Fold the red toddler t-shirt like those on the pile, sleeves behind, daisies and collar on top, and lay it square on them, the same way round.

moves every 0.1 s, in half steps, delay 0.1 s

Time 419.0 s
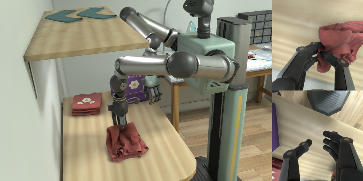C525 R511668574500600500562499421030t500475645i523523647m500523646r477522647e487566639 L471671520494598517530518406002t500515643i523508643m500495647r477503644e534582467

L505478493516500504500
L503476493517500505500
L504474491519500505500
L504472491519500507500
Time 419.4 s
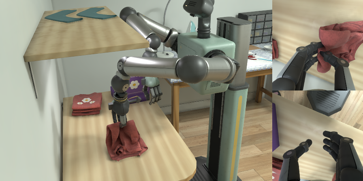C525 R511668574500600500562499421030t500475645i523523647m500523646r477522647e487566639 L471666518491595529529531409002t500515643i523508643m500495647r477503644e540584460

L503472493519500507500m500515493
L504472495519500505500
L502470494519500505500
L502470494519500505500t500483492e531508480
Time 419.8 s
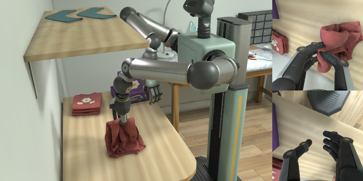C525 R511668574500600500562499421030t500475645i523523647m500523646r477522647e487566639 L472660516486589543527545415002t500514643i523509642m500495648r477503644e549588454

L501470496519500505500
L503472499519500505500
L503472499517500505500r500506497
L500468500519500505500
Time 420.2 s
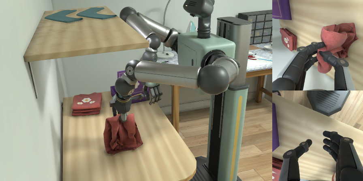C525 R511668574500600500562499421030t500475645i523523647m500523646r477522647e487566639 L472654515483581555525558422001t500514643i523509642m500494648r477503644e556590449

L498466499519500505500
L498464499519500505500
L497462501521502506500
L496462500521502506500
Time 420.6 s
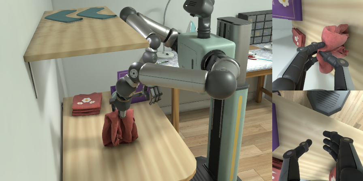C525 R511668574500600500562499421030t500475645i523523647m500523646r477522647e487566639 L471646515480572567522570432001t500513643i523510642m500494648r477504644e561593447

L494462500520502508500
L496464500521502506500
L496464500519502505500m500517492
L496466500517500505500t500484492
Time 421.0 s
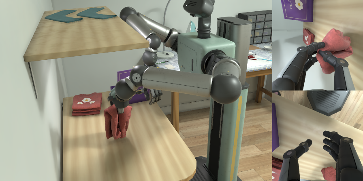C525 R511668574500600500562499421030t500475645i523523647m500523646r477522647e487566639 L470638515478559578517581443001t500513643i523510642m500494648r477503644e564596445

L497472501516500504500
L497476501513502505500
L497478501511502504500
L497484501507500503500
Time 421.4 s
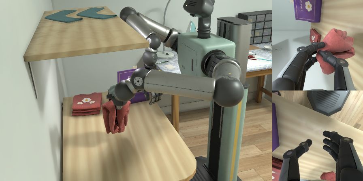C525 R511668574500600500562499421030t500475645i523523647m500523646r477522647e487566639 L469632514477549584513587452001t500513643i523510642m500494648r477503644e566599444

hold
L503496503502500501500
hold
hold
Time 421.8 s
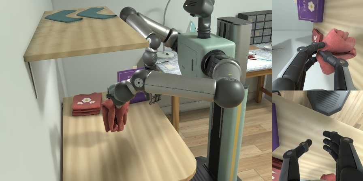C525 R511668574500600500562499421030t500475645i523523647m500523646r477522647e487566639 L469630514476547585513588455001t500512643i523510642m500494648r477503644e566600444

L501498503
hold
hold
L500498504
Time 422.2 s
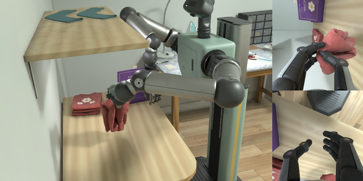C525 R511668574500600500562499421030t500475645i523523647m500523646r477522647e487566639 L469630514476547585513588455001t500512643i523510642m500494648r477503644e566600444

hold
hold
hold
hold
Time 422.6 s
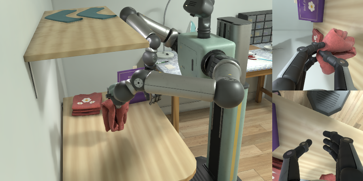C525 R511668574500600500562499421030t500475645i523523647m500523646r477522647e487566639 L468630515476547585513588455001t500512643i523510642m500494648r477503644e566600444

hold
hold
hold
hold
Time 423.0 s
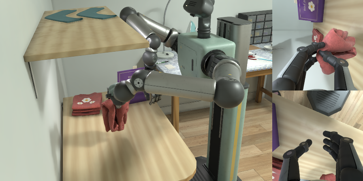C525 R511668574500600500562499421030t500475645i523523647m500523646r477522647e487566639 L468630515476547585513588455001t500512643i523510642m500494648r477503644e566600444

hold
hold
hold
hold
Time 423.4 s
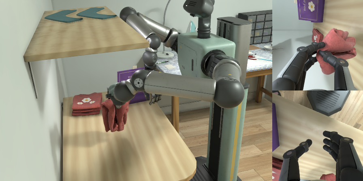C525 R511668574500600500562499421030t500475645i523523647m500523646r477522647e487566639 L468630514476547585513588455001t500512643i523510642m500494648r477503644e566600444

hold
hold
hold
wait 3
L494498509
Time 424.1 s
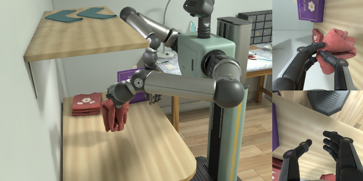C525 R511668574500600500562499421030t500475645i523523647m500523646r477522647e487566639 L468630514476547585513588455001t500512643i523510642m500494648r477503644e566600444

L485496516500502500500e477490508
L479496520
L475494520500502500500
L472494521502502501500
